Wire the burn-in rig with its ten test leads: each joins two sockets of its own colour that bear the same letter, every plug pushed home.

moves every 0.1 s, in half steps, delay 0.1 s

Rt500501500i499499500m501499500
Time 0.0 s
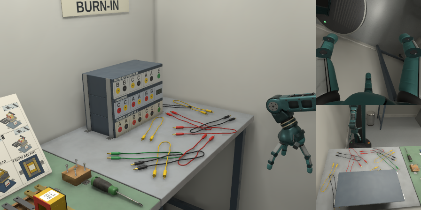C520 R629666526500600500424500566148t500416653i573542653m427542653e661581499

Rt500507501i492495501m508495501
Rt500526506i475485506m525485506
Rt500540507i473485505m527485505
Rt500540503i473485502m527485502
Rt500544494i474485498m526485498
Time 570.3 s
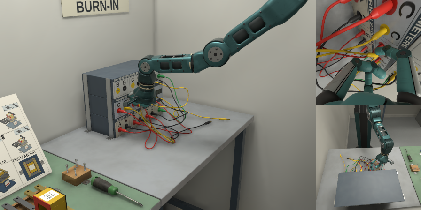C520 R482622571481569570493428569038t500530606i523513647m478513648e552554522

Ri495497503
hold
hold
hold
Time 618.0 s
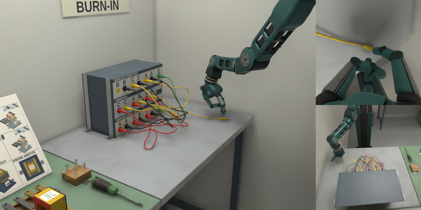C520 R575643607538592493591461486030t500530606i518510652m483510652e593565550

hold
R500500500500500500500
hold
hold
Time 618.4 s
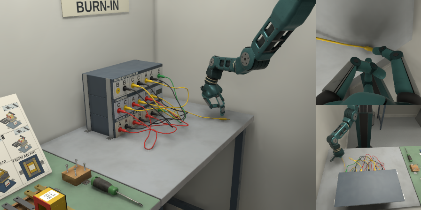C520 R575643607537593493591463483030t500530606i518510652m483510652e593565550

R500500500
hold
R499512498500498500500
R501528497500496500500
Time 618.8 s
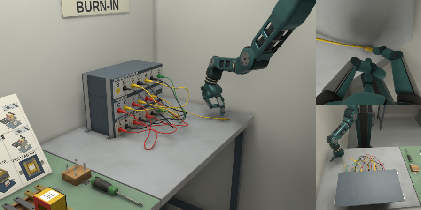C520 R575643607537593493591463483030t500530606i518510652m483510652e593565550

R502530499
R501522502
R500514500
R500506500
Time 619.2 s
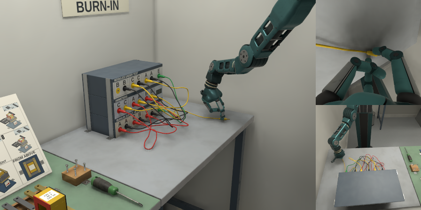C520 R575649607537593494591462485030t500529606i518510652m483510652e593563552

R498502501
hold
R500500500
hold
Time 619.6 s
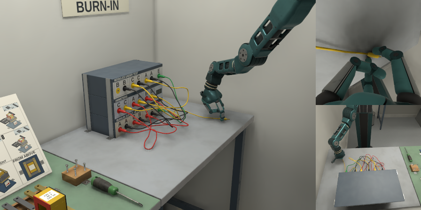C520 R575650607537593494591463485030t500530606i518510652m483510652e592562553

hold
hold
R499500498500498500500
hold
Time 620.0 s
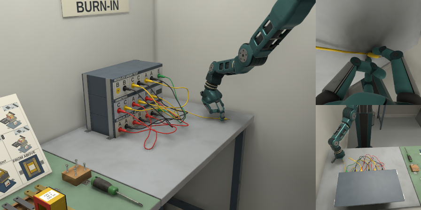C520 R575650607537593494591463485030t500530606i518510652m483510652e592562553

hold
hold
hold
Ri486492498m513492498
Ri478487486m522487486
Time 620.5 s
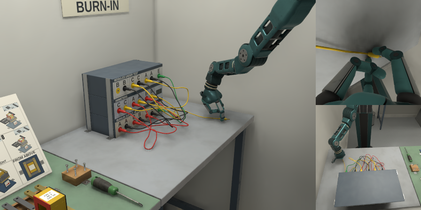C520 R575650607537593494592463486030t500529606i518510652m483510652e592562552

Ri492495500m522487485
Ri482489486m521488484
Ri479488485m521488484
Rm521488484
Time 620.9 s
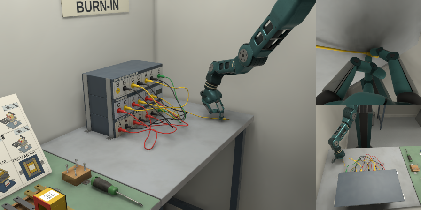C520 R575649607537593494592463485019t500530606i512507652m491505649e592562552

hold
hold
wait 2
R502504499
R502508499
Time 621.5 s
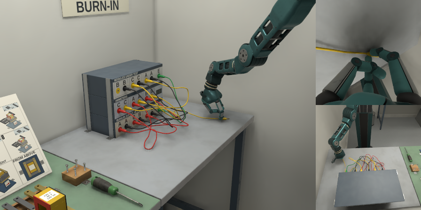C520 R575650607537593494592463485019t500530606i511507652m491505649e592562552

R502510499
R502510499
R501510497
R501510497
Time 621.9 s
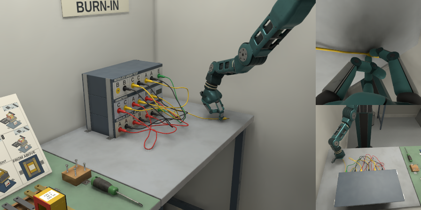C520 R575650607537593494592463485019t500530606i511506651m491505649e592562553

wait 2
R501512497
R501514497
R501516497
R501518497
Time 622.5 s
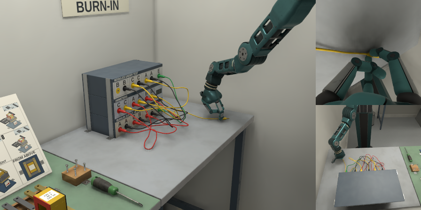C520 R575650607537593494592462485019t500530606i511506651m491505649e592561554

hold
hold
hold
R501510497
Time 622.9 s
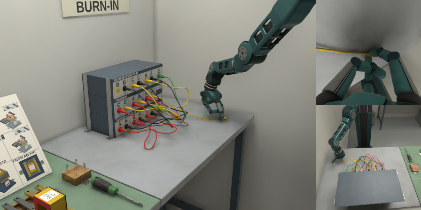C520 R575650608537593495591462485019t500530606i511506650m491505649e591561554

R501502497
R502494499
R504486498
R501474497
